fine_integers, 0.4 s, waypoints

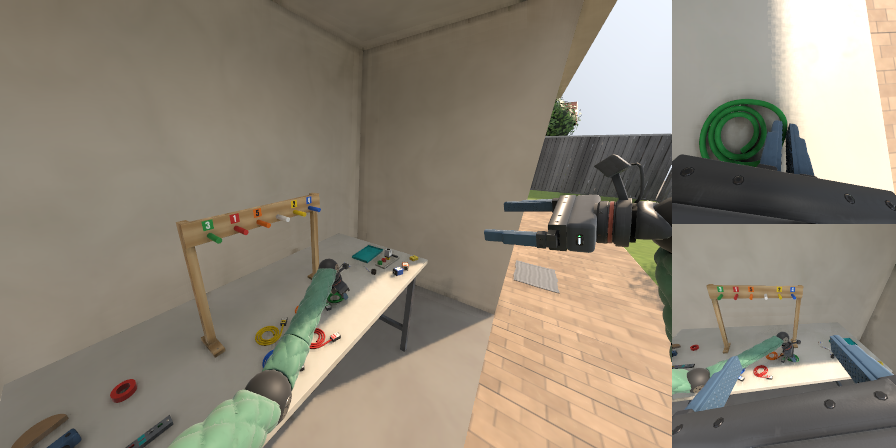R 606 -273 1396, 68 70 -22, 73 -63 27, 110. L 1065 64 845, 31 -32 -89, -77 -64 -4, 7. Camera 158 6 1535, 94 10 -33, 11 -99 0
60578,-27280,139629,-19098,-11400,-17252,11000,106500,6377,84550,26298,-12477,6459,706

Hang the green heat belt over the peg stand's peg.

60551,-27285,139587,-19097,-11412,-17256,11000,105687,7921,91632,27453,-12623,6266,4
